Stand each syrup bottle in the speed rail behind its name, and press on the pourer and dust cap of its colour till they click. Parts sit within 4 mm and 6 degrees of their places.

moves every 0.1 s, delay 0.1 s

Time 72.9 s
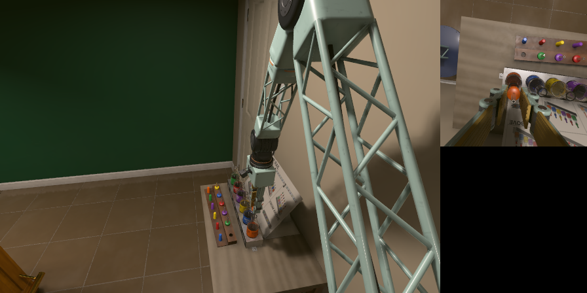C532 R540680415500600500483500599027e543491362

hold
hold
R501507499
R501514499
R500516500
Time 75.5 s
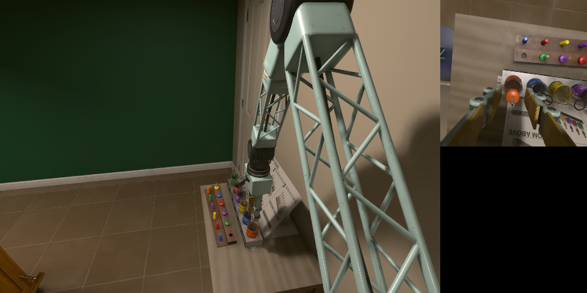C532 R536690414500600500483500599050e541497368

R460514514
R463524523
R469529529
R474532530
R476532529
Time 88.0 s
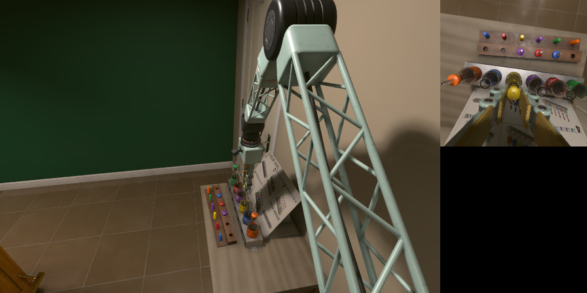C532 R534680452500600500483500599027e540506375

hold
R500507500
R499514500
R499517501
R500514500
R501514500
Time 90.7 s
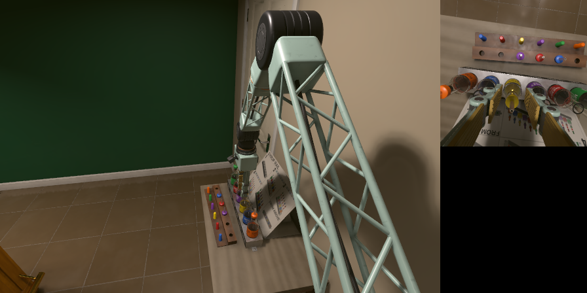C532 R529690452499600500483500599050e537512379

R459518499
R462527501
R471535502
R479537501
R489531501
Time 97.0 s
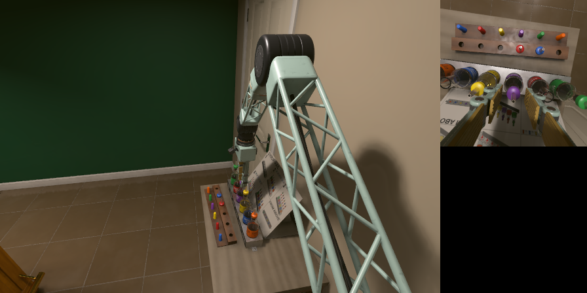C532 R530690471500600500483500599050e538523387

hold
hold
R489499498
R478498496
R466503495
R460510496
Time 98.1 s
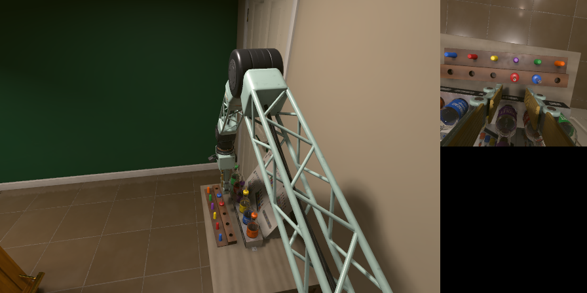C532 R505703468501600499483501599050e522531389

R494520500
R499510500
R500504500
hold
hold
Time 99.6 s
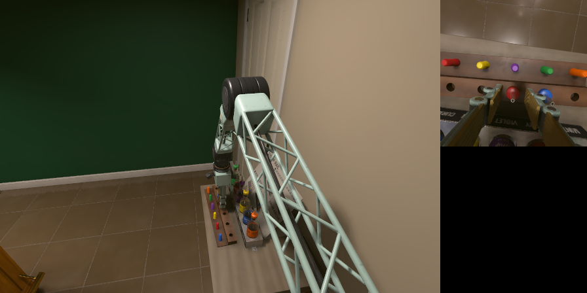C532 R502728468500600500483500599047e518550397

R500501500500500500460
R500500500
hold
hold
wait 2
R500488500
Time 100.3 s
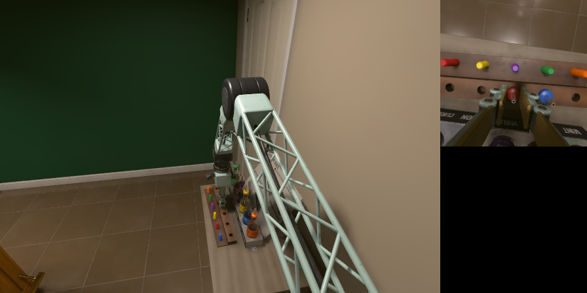C532 R502728468500600500483500599027e517551397

R501474500
R502460501
R503454503
R506452505
R510452508
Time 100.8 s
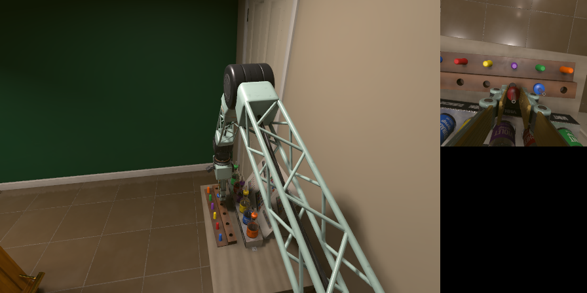C532 R502713468500600501483499599027e519539392

R516455514
R521459518
R525464522
R529469525
R532476528
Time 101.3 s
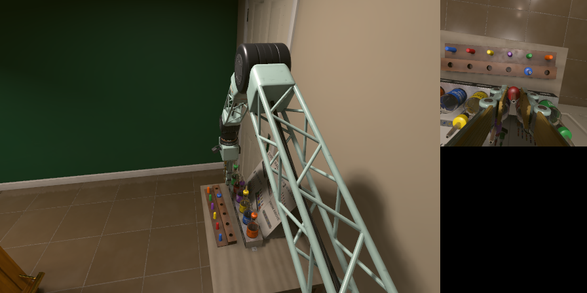C532 R512690476500600500483500599027e527528388

R533482529
R527488524
R519493517
R510498509
hold
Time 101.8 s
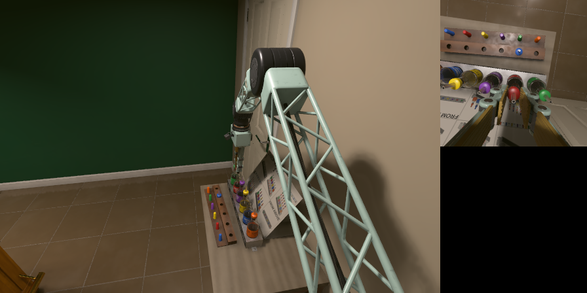C532 R525680488499600499483501599027e536531391

hold
hold
R500507500
R500514500
R500517501
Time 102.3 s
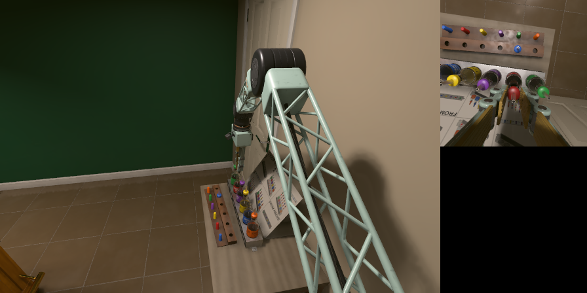C532 R527681490500600500483500599027e537532392

R500514501
R500513500
R500515500
R500514500501500500500
R499510500
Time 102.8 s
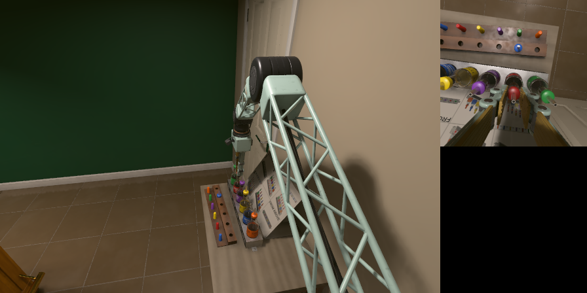C532 R527690490500600500483500599027e536537394

hold
R500508500
hold
hold
hold
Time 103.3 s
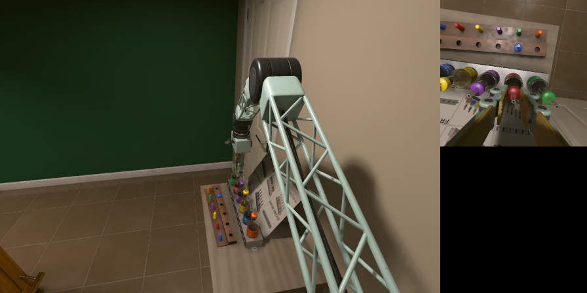C532 R527690490500600500483500599027e536537394

R500504500500500500523
R500500500
R500499500
hold
hold
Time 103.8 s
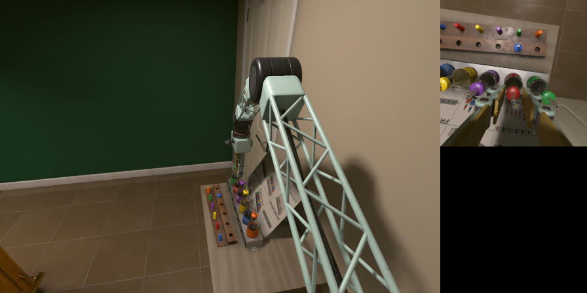C532 R527690490500600500483500599044e536537394

hold
hold
hold
R489499498
R477499496
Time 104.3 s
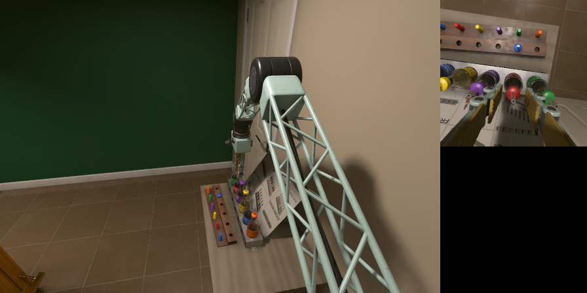C532 R527690490500600500483500599050e536537394

R466503495
R461510494
R460520494
R463527495
R469532496
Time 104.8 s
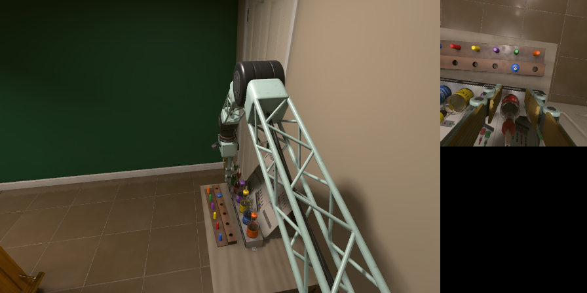C532 R507696487501600500483500599050e525539394

R474534497
R483528498
R493521499
R499510500
hold
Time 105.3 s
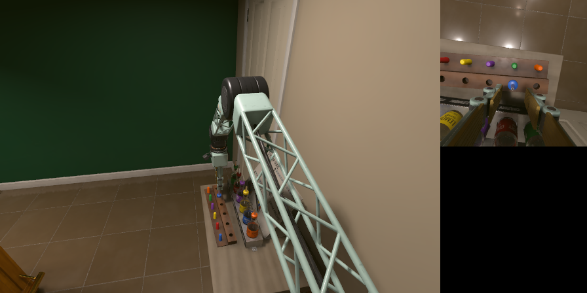C532 R498710485501600500483500599050e517550397

hold
hold
R501510500
R501520499
R500529498
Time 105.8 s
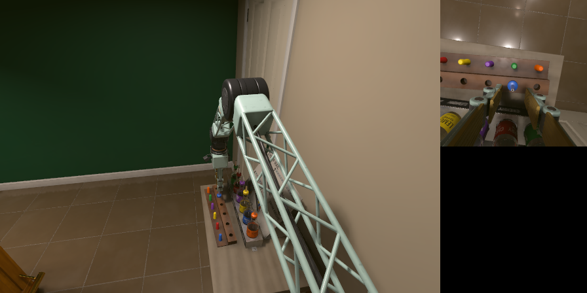C532 R498713485500600500483500599050e517551397

R500529499
R500526499
R500520500
R500513500
R500509500501500500460
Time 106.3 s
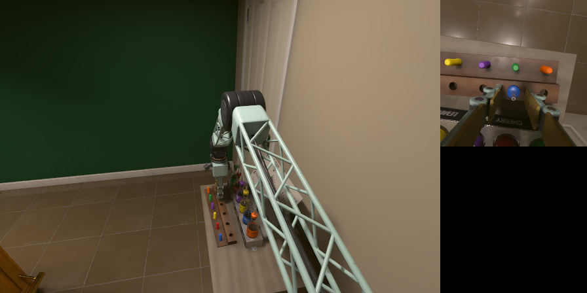C532 R498726485500600500483500599050e517561400

R500505500500500500460
R500502500500500500460
R500501500500500500460
R500500500501500500467
hold
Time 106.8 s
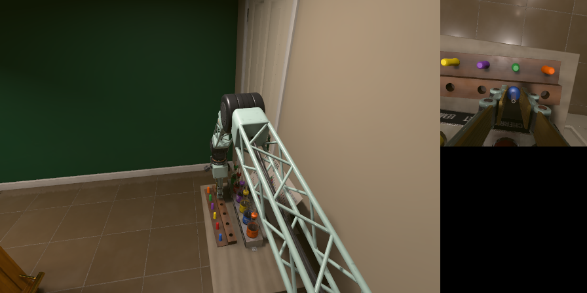C532 R498729485500600500483500599027e517563401

hold
hold
hold
R500487500
R501472499
R503456495
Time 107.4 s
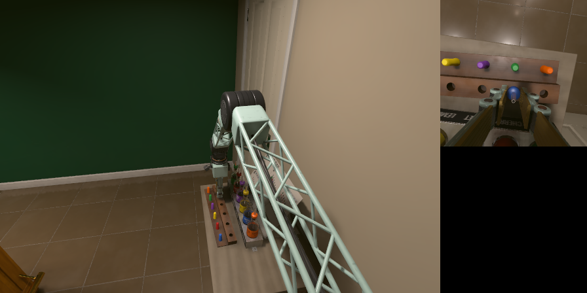C532 R498725485500600501483499599027e517561400

R507452491
R513453483498500500500
R518457476
R523464470
R526468466
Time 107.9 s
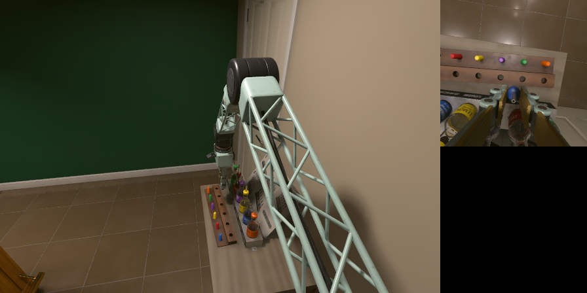C532 R504701476500600503483497599027e521537392

R527471464
R527471464
R527471464
R527471464
R527471463
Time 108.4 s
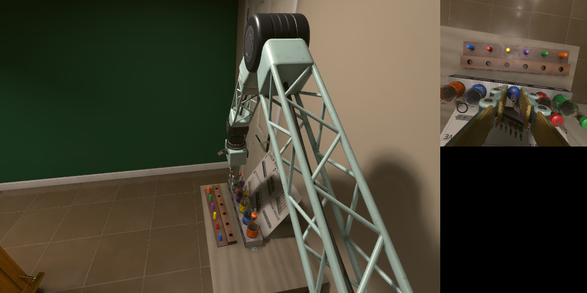C532 R517686459499600503483497599027e530513379

R528471464
R527474464
R526480465
R521497471
R516513479
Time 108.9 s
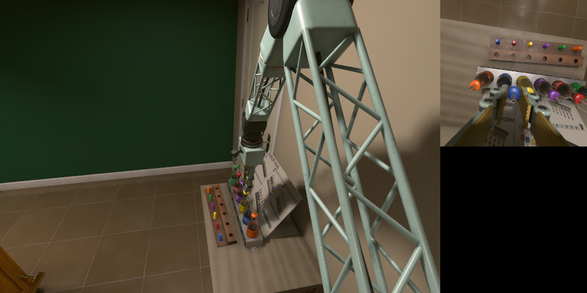C532 R533671438499600503483497599027e540495365

R510524489
R504523496
R500514499
hold
R500500499
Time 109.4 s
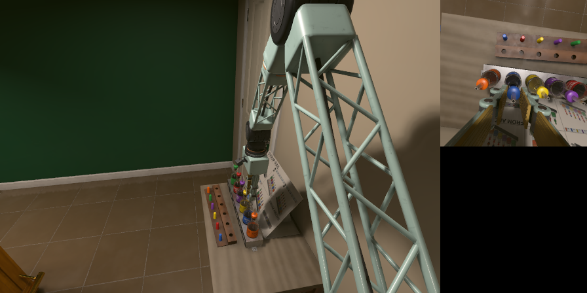C532 R537681434500600500483500599027e542498368

hold
hold
hold
R500506500
R500513500
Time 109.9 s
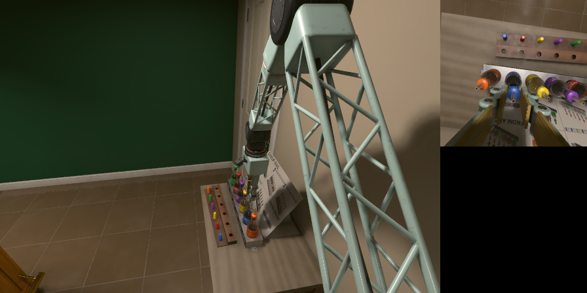C532 R537681434500600501483500599027e542498368

R500516500
R500514500
R500514499
R500515500
R500513500
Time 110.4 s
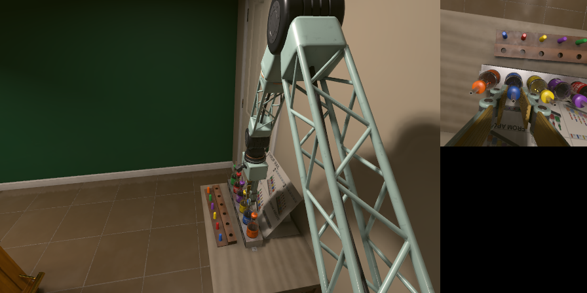C532 R537689434500600500483500599027e541503372

R500509500
hold
hold
hold
hold
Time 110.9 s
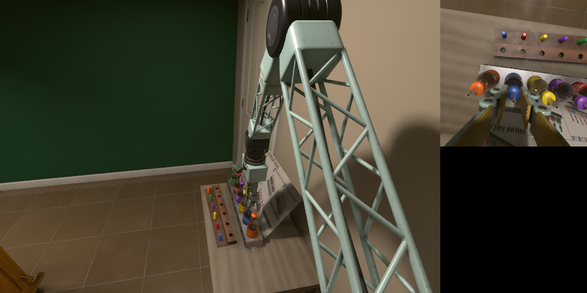C532 R537691434500600500483500599027e541504374

hold
R500504500500500500523
R500500500
R500499500
hold
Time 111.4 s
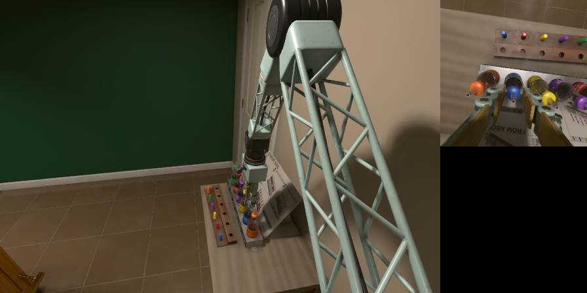C532 R537691434500600500483500599044e541504374

hold
hold
hold
hold
R489499498500500500490
R476499496
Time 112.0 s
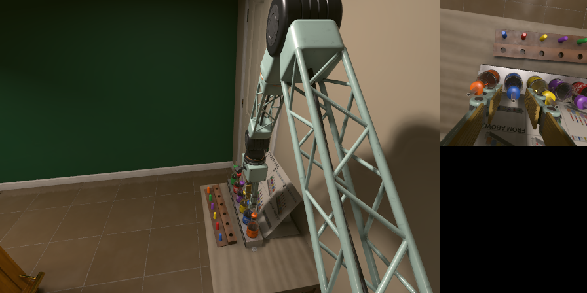C532 R536690434500600500483500599050e541504374

R463503495
R458510495
R457520497
R459527498
R462531499
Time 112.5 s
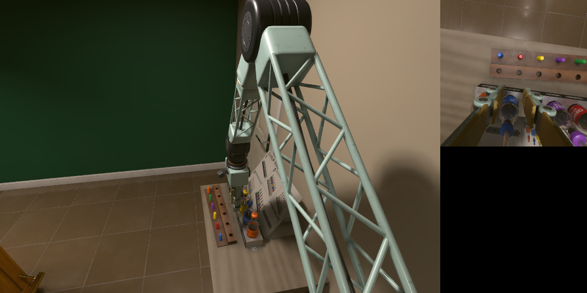C532 R516696431501600500483500599040e528507374

R464532499
R466533499
R470533500
R480528500
R491522500
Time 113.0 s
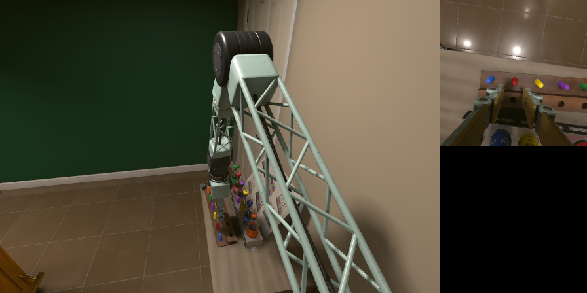C532 R498713431501600499483501599040e512522381

R498512500
hold
R500500499
hold
hold
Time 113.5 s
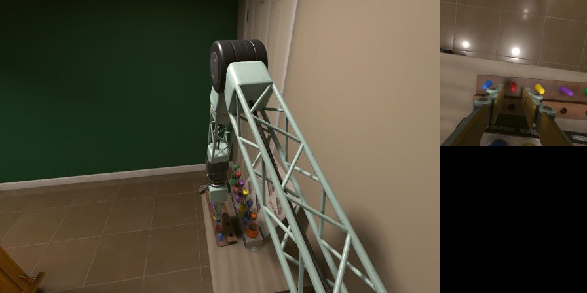C532 R496718431500600500483500599040e510526383

hold
R500511500
R499523500
R499529500
R500524500
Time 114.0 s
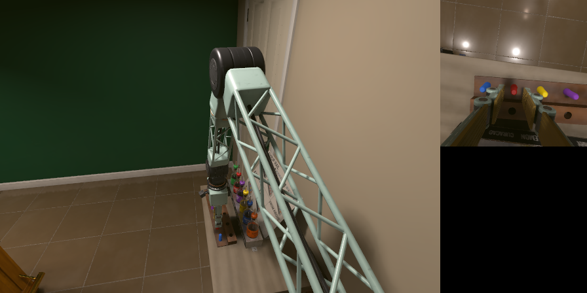C532 R496725430500600500483500599040e510530385

R500517499
R500511500501500500460
R500506500
R500503500
hold
